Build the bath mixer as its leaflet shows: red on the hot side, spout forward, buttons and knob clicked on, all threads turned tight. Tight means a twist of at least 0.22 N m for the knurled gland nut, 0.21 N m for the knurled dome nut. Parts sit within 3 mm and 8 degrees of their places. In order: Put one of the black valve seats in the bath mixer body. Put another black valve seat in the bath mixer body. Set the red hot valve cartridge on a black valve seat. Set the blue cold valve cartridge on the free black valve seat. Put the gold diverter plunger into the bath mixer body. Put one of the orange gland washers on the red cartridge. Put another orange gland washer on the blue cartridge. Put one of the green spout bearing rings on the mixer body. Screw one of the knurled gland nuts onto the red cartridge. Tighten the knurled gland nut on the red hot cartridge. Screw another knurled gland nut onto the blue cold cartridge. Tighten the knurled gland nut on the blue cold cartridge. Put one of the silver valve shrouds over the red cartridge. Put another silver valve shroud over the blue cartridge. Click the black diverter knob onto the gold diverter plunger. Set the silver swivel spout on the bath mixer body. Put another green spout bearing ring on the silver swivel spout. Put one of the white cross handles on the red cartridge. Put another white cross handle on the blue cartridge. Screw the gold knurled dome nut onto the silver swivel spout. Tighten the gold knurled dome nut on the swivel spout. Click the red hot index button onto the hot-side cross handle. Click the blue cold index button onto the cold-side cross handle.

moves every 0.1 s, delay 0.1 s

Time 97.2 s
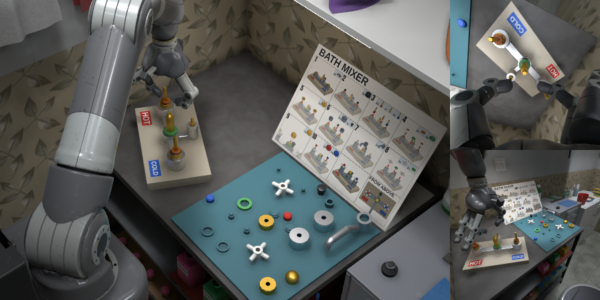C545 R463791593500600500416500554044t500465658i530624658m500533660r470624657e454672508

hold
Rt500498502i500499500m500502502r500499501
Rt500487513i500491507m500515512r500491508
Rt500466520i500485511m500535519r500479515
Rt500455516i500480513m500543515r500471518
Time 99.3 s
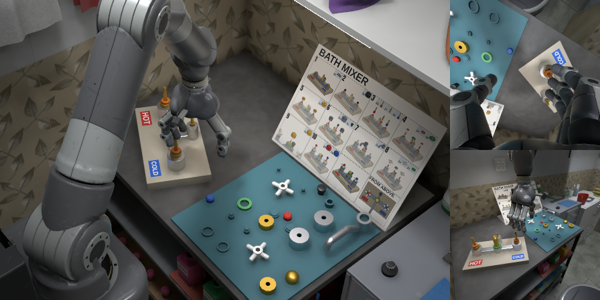C545 R486794550500600500410500545099t500432676i530555678m500555678r470555678e465654483

R529508445500495500500t500510500i500488500m500488500r500488500
R529508445499495500500t500511500i500488500m500488500r500488500
R529508446499495500500t500511500i500488500m500489500r500489500
R529509447499495500500t500511500i500495500m500495500r500495500
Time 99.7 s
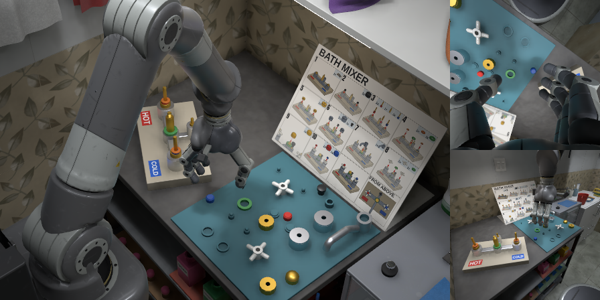C545 R499797526500600501407500537073t500444676i530541678m500540678r470540678e471650471

R529509446499495500500t500512500i500495500m500496500r500496500
R529509446500495500500t500512500
R529510445500495500500t500512500
R528510447499496500500t500501500i500498500m500497500r500498500
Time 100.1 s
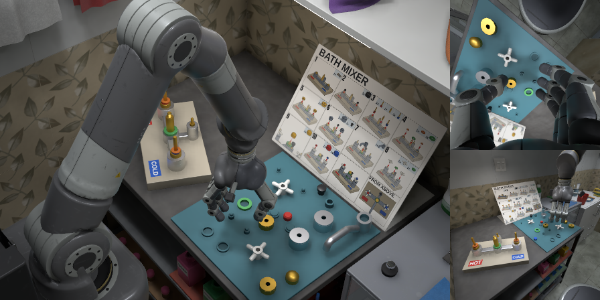C545 R511802502500600501404499529055t500457676i530535678m500535678r470535678e478649459

R527510450499496499500t500503499i500497499m500496499r500496499
R523510457500497499500t500501500i500499500m500499500r500499500
R518509465500498500500t500505500i500499500m500499500r500499500
R513507474t500503500i500501500m500502500r500502500
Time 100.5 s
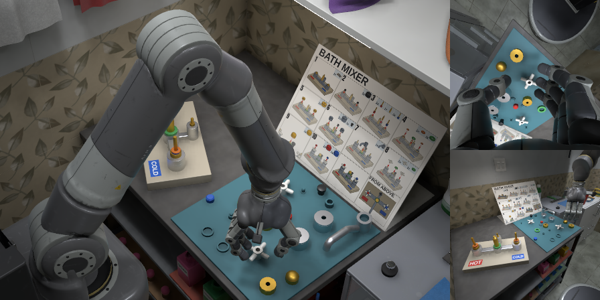C545 R521806483500600501403500524049t500460676i530533678m500532678r470532678e484650452

R509505485t500501500m500501500r500501500
R504503493t500501500
R501502497
hold
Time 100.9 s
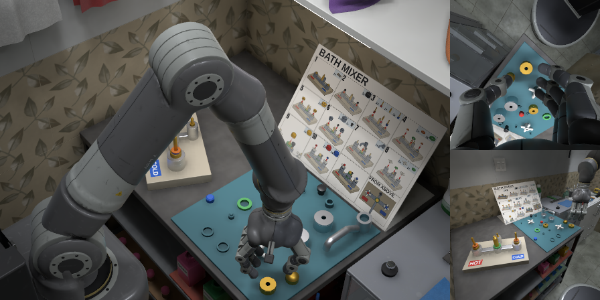C545 R525808475500600500403500523048t500463676i530533678m500533678r470534678e488652448

hold
hold
hold
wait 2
R500504500
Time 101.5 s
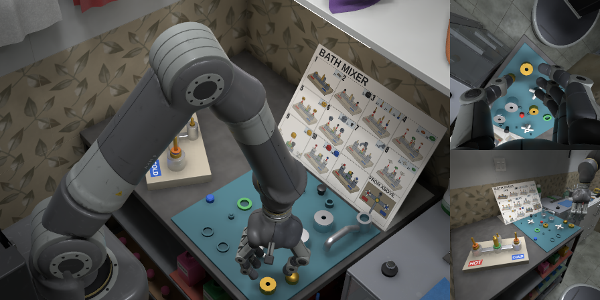C545 R525808475500600500403500524047t500463676i530533678m500533678r470534678e487652448

R500510501
R499517502e509509512
R498521502e511512514
R498522501e514514512
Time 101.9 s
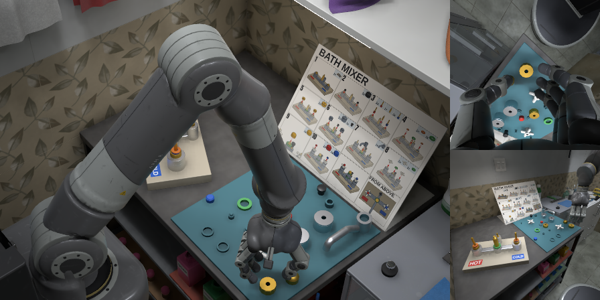C545 R525815476500600500403500524047t500463676i530534678m500533678r470534678e492656452

R499522500e514514511
R500521500e513514510
R500519500e511513509
R500513500e508509506
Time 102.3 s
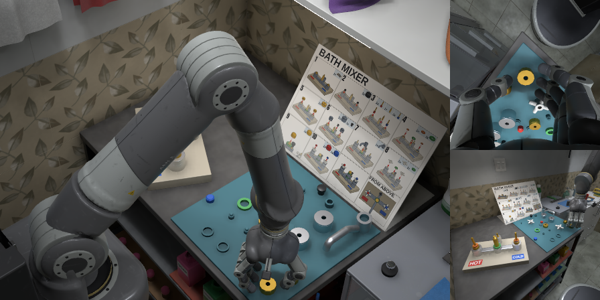C545 R525824476499600500403499524047t500463676i530534678m500533678r470534678e497661456

R500508500e505506504
Re502503502
R499501500
hold
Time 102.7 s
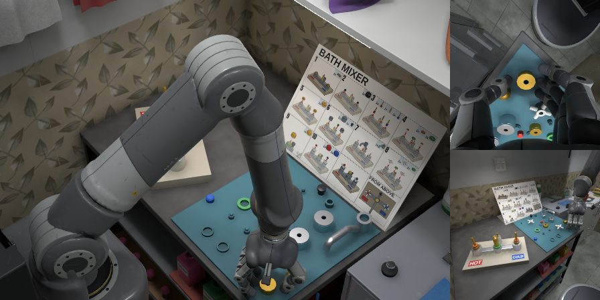C545 R525827476500600500403500524047t500463676i530534678m500533678r470534678e499664458

hold
Rt500504500i500496500m500496500r500497500
Rt500512500i500489500m500489500r500489500
hold
Rt500501500i500501500m500501500r500501500
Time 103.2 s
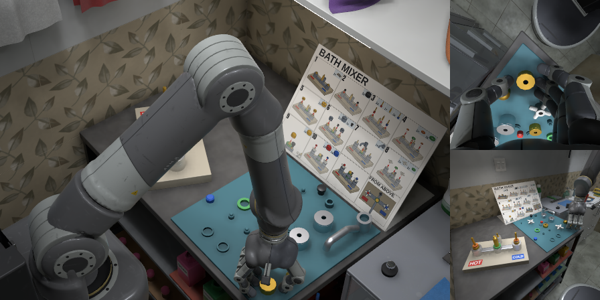C545 R525827476500600500403500524036t500469676i530527678m500528678r470527678e499664458

Rt500502498i500503499m500500498r500503499
Rt500506497i500501499m500496498r500501499
R500499500t500508497i500498499r500498499
R500492501t500509498i500495500m500492499r500495500
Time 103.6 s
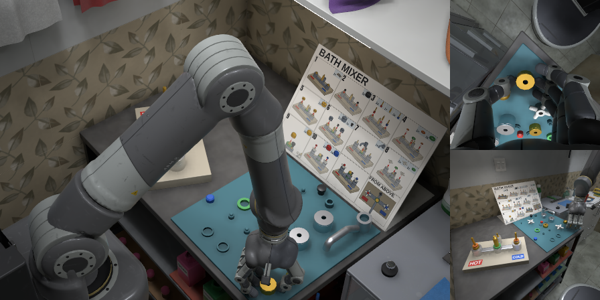C545 R525827476500600500403500524036t500470675i530528677m500530678r470528677e499664458

R498484505m500491498
R491476519500498500500m500489498r500497500
R483470534500495500500t500507498i500497499m500488497r500497499
R478471545499492500500t500508498m500487497
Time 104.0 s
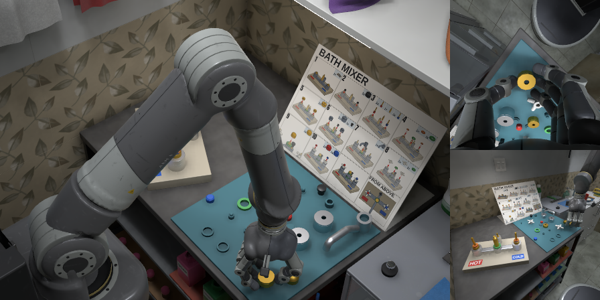C545 R522819481500600501402500521034t500473675i530523677m500530678r470523677e491657458

R476475551499489500500
R475478554500486500500i500499500r500499500
R474481555500484501500
R474483555500484501500
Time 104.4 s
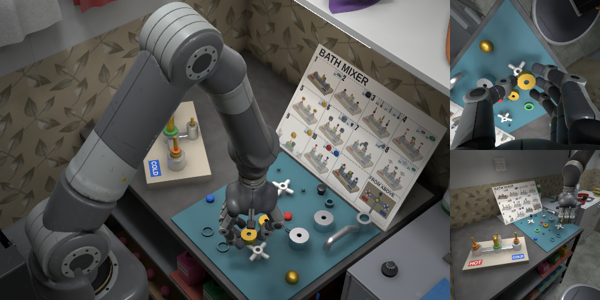C545 R513809501501600500400501506034t500473675i530521676m500530678r470521676e482653464

R474484555500483500500
R474485555501483500500
R473486556501484501500
R474488556500484501500
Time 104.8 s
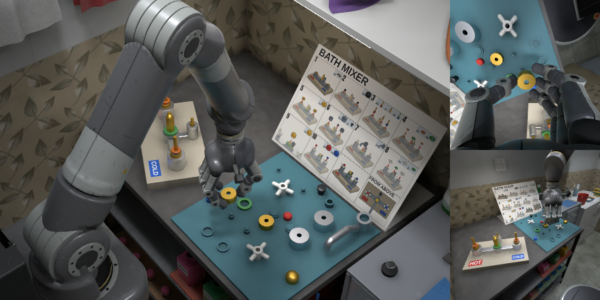C545 R501801526501600500402500480034t500473675i530521676m500530678r470521676e476653472

R474489556500483500500e491510525
R473489556501483500500
R472489556501483500500
R473490556500483500500
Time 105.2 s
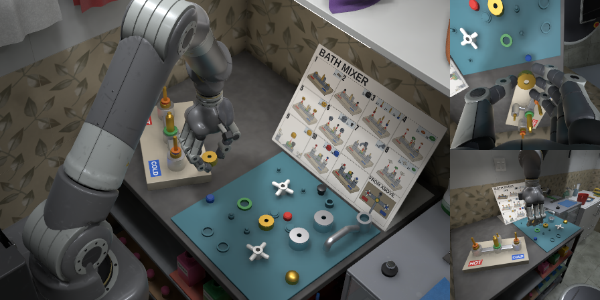C545 R489796551500600500410500455034t500473675i530521676m500530678r470521676e473658483

R474491557500484500500
R473492557501484500500
R473493556501483500500
R473494556501483500500
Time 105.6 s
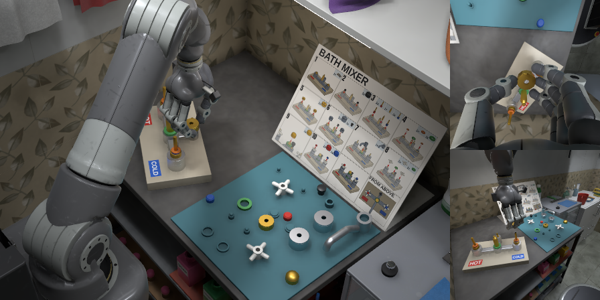C545 R478792576500600499425499434034t500473675i530521676m500530678r470521676e471667496

R474495556501484500500
R474497555501485500500
R476499551501487500500
R480502542501491500500
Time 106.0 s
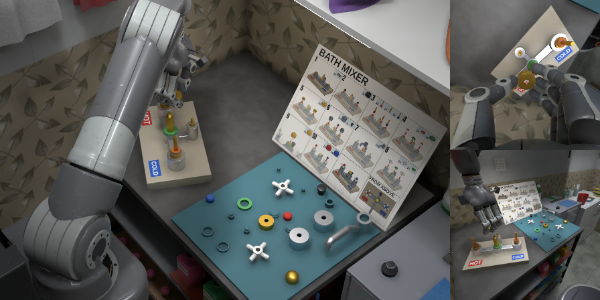C545 R466790601500600499444499417034t500473675i530521676m500530678r470521676e465682511

R485504533502495500500
R491506521e493524513
R496506510e500515507
R499504503501500500500
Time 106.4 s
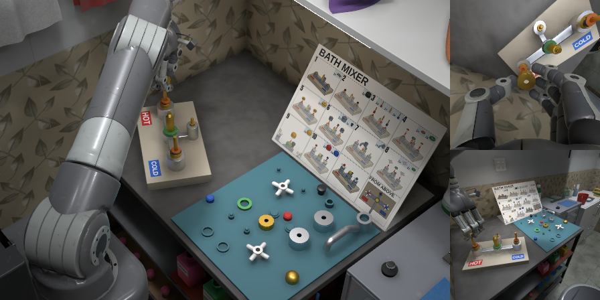C545 R458792617500600499451499413034t500473675i530521676m500530678r470521676e459699521

hold
R500499500
hold
Ri500499500m500486496
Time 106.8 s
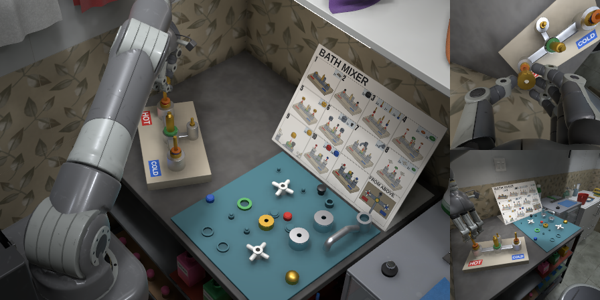C545 R459793617500600500452500412034t500473675i530521676m500530678r470521676e459699521

hold
hold
R498502500499499500500e505508501
R499504500497499501500e513522503
R502504501e518527504
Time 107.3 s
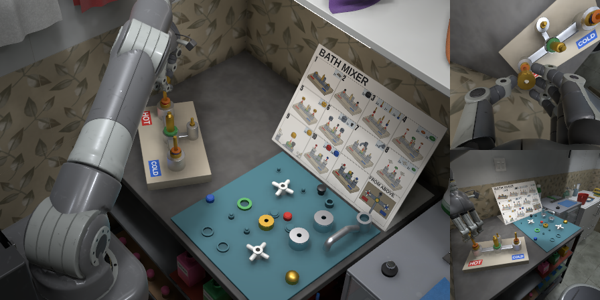C545 R458793617500600499453499412034t500473675i530520676m500530678r470521676e461704522

R503503501498501501500e515525501
R502501500499501501500e508516501
Re503505500
hold
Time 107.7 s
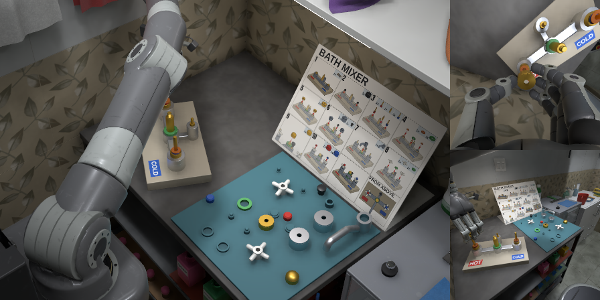C545 R459795617498600496452496413034t500473675i530520676m500530678r470521676e466710522

hold
hold
R500505500
R500512500
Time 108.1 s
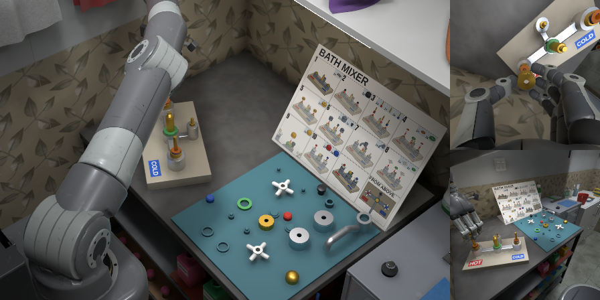C545 R459795618498600496452496413034t500473675i530520676m500530678r470521676e466711522

R500519500
R501522500
R501522500
R500521500
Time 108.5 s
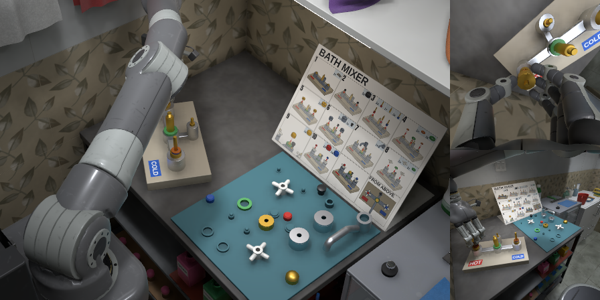C545 R459805618498600496452496413034t500473675i530520676m500530678r470521676e466716523

R499516500
R499510500
R500505500
hold
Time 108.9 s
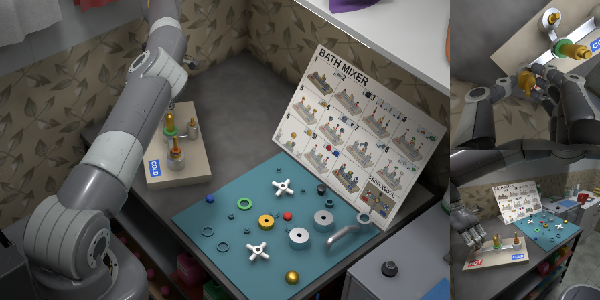C545 R459809618498600496452496413034t500473675i530520676m500530678r470521676e465718524

hold
R501501500500514500500
R501501499501529500500e509499498
R502501499501537500500t500507499m500485496r500499500
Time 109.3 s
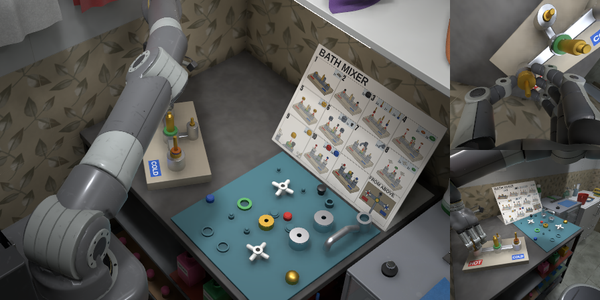C545 R459809618498600498434497425034t500473675i530520676m500530678r470521676e467718523

R502501499501541500500e502487497
R501501499501544499500e493479499
R501501498500546499500e487478500
R501502498500548500500e482478501
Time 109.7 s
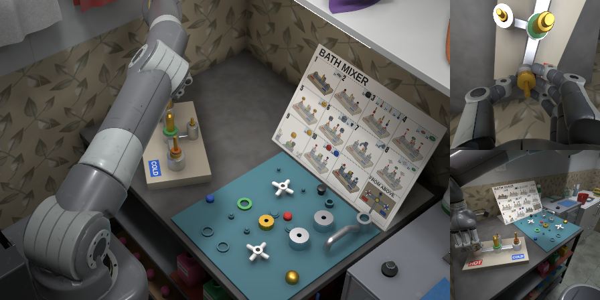C545 R459809617498600500404498473034t500473675i530520676m500530678r470520676e467713523

R500502499500551499500e475480502
R500501499500552499500e470483504
R500501499500551499500e472488503
R500501499500550499500
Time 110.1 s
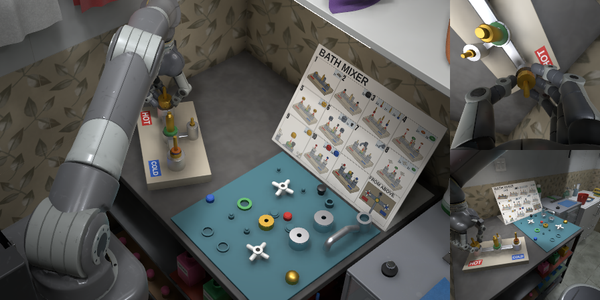C545 R459810617500600502417499556034t500473676i530520676m500530678r470520676e453703524

R500501499500550500500
R500501500499551501500
R500501500499552501500
R500501500500551500500
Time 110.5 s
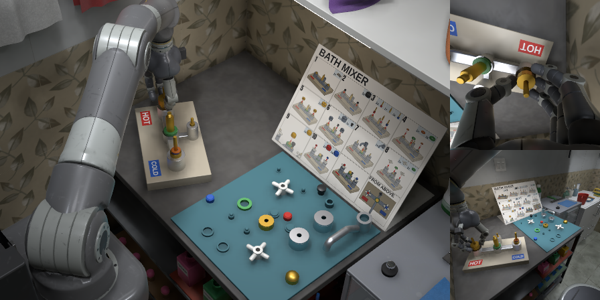C545 R459810616500600501472499596034t500472676i530520676m500529678r470520676e450703525

R500501500500551500500t500509497
R499501500500551500500
R499501501501551500500
R499501501501551501500
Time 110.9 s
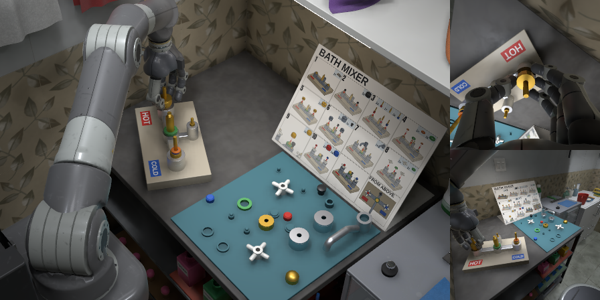C545 R458810616501600501549499587034t500472676i530520676m500529678r470520676e445703525

R499500501500551501500
R500500502500551501500
R500501502501551500500
R500500502501551500500
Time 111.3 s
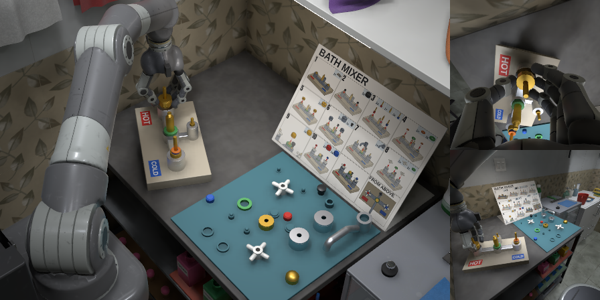C545 R458810617501600501599499517034t500472676i530520676m500529678r470520676e439703526

R500500502500551501500
R500500502500551501500
R500500502500551500500
R501500503501551500500
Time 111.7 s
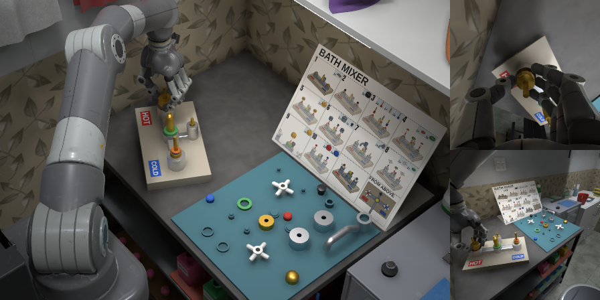C545 R458810617501600501586500450034t500472676i530520676m500529678r470520676e436705527

R501500503501549501500
R501500502501541501500
R501500502500530500500
R501500502500516500500
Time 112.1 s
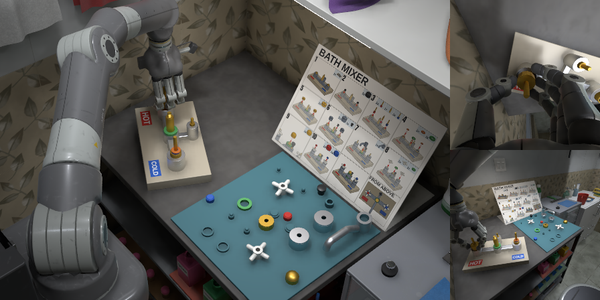C545 R458810617501600501535501406034t500473676i530520676m500530678r470520676e432707527

hold
R501500501
hold
R500500500500500500500
hold
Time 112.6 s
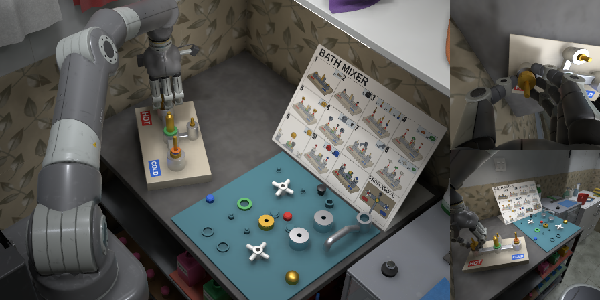C545 R458810617501600501526501404034t500473675i530520676m500530678r470520676e432708528

hold
hold
R500500500500500500500
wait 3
R501500501501499500500t500507498m500487497
R501500501501498500500t500503499m500494499
